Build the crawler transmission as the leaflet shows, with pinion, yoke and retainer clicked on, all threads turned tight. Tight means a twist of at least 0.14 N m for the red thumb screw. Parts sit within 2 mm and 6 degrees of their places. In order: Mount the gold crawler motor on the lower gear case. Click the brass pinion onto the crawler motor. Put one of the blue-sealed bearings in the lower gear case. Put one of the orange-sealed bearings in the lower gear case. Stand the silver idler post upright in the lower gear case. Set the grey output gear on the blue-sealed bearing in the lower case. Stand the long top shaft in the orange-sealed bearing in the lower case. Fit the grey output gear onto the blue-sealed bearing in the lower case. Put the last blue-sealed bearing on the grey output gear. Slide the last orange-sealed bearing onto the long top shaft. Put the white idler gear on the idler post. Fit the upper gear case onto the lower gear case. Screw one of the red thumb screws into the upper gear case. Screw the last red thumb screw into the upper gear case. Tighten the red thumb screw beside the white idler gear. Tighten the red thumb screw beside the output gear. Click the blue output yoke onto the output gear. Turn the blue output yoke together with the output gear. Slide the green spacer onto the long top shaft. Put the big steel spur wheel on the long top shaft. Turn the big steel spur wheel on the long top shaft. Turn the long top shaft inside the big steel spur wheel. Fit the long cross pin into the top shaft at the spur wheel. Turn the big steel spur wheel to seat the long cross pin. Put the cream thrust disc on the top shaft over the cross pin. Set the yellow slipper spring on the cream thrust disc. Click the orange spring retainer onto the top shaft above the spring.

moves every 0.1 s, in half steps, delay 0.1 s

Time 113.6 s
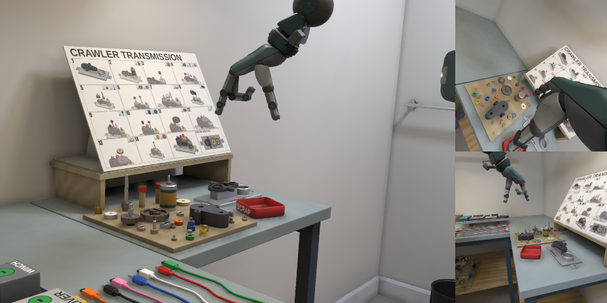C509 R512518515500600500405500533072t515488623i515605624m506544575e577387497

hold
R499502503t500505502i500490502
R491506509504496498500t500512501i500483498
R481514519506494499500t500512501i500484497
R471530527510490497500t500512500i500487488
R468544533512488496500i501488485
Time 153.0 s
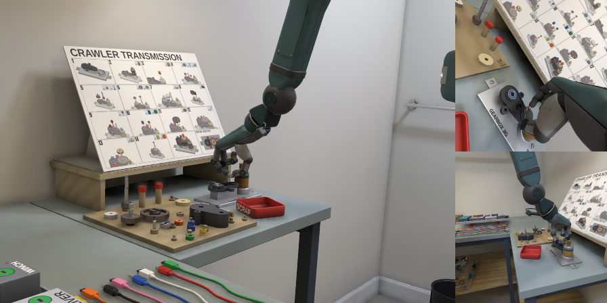C509 R507564572504599516412496547003t518533606i518559608m506544563e557431533

R504508507500502500500
hold
hold
hold
hold
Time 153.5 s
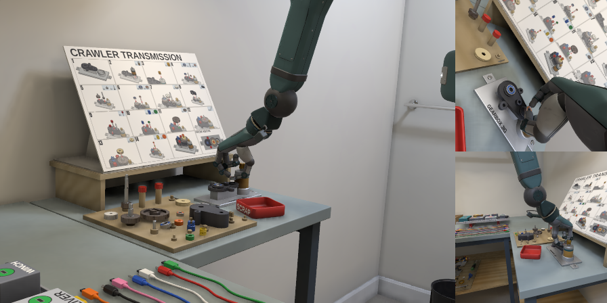C509 R508565573504599516412496547003t518533606i518559608m506544563e557432534

R500506500
R500512500
R500514500
R500512500
hold
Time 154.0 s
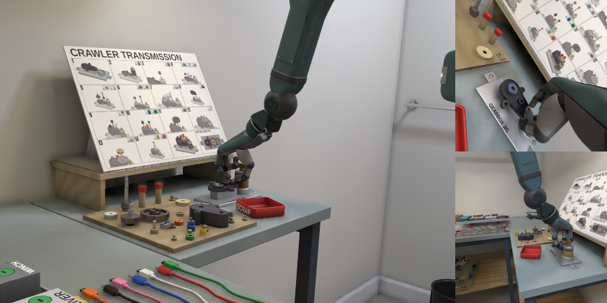C509 R508568573504599516412496547003t518533606i518559608m506544563e557434535

R500502500
hold
hold
Rt500502499i501496498
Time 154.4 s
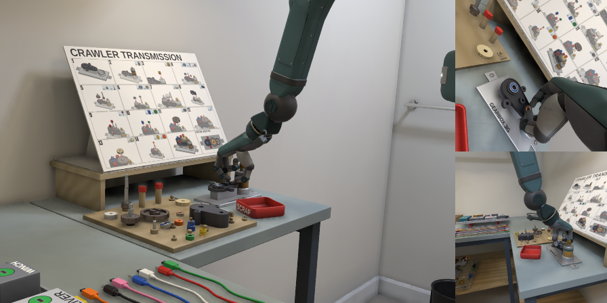C509 R508568573504599516412496547003t518533606i518559608m506544563e557435535

Rt501500500i500499500
Rt500498500i500502500
Rt500495501i499505500
Rt499496500i499506500m500500501
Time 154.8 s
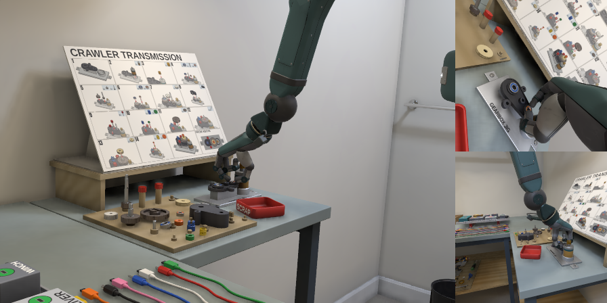C509 R507568573504599516412496547005t518532606i518559608m506544563e557435535

Rt500498500m500499505
Rm500498507
Rt500501500m500499507
R496494493500498500500i500500499m500500506
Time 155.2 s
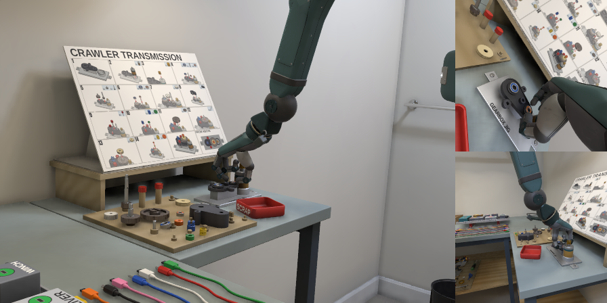C509 R507568573504599516412496547010t518529607i517565608m506543569e557435535

R491482480500496500500m500501504
R483470459500492500500m500501503
R472464435498488501500
R463466413498486501500
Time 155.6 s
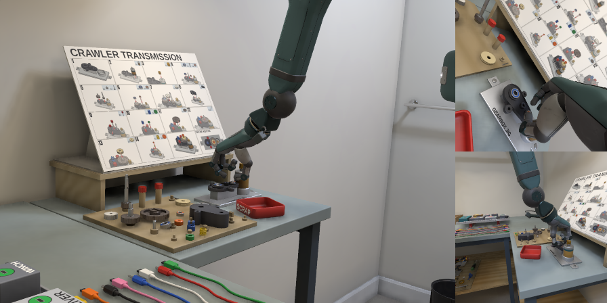C509 R505564568504599516410496544009t517530607i518565608m506543574e555429530

R458474400496482502500
R456482397496482502500
R452488394497480504500
R451494392497480504500
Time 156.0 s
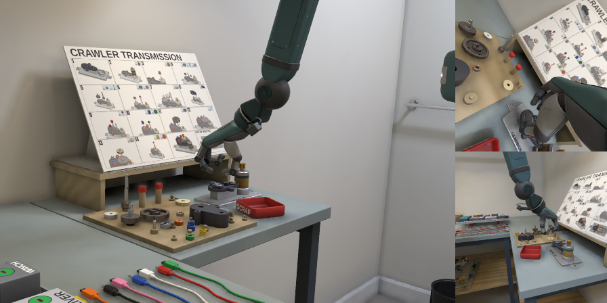C509 R496559548500599514406496532009t517530607i518565608m506544574e550425519

R451498392496480502500
R453500391496480502500
R453500391496480502500
R453504391496480502500
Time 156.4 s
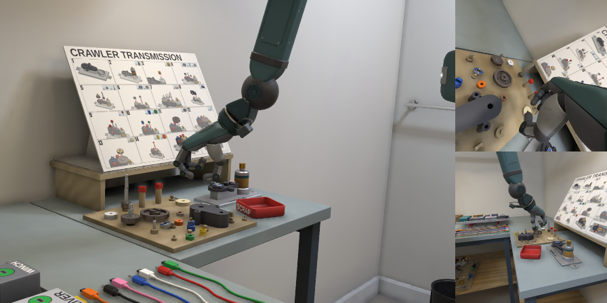C509 R486559526497599513402495519009t517530607i518565608m506544574e545425507

R453510391496482502500
R457518394496482502500
R458520400496484502500
R464522415496486502500
